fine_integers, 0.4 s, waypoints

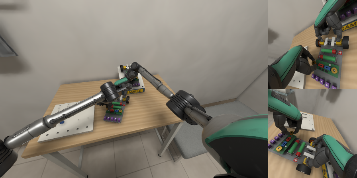R 582 -149 901, -29 17 -94, 51 86 0, 37, tips 16 11 124, 15 82 125, 6 43 75, -10 40 66, -21 39 59. L 505 -58 912, 0 2 -100, -97 -22 -1, 6, tips 15 -31 124, 16 -59 126, 7 -44 67, -10 -42 59, -21 -40 54. Base. Head -24 34. Camera 118 -35 1345, 70 -34 -63, -41 -91 4
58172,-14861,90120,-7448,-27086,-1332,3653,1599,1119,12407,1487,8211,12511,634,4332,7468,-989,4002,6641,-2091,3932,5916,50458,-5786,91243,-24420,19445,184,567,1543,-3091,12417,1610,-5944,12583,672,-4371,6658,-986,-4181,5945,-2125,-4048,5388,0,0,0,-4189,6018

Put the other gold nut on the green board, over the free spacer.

58053,-14974,89247,-7440,-27002,-1413,3545,1193,1204,12432,1441,8245,12526,635,4333,7478,-1040,4005,6556,-2043,3930,5951,50589,-5928,90298,-24396,19421,280,0,1624,-3568,12303,1664,-5494,12459,670,-4372,6700,-994,-4186,5947,-2078,-4098,5344,10,3,-9,-4166,6013
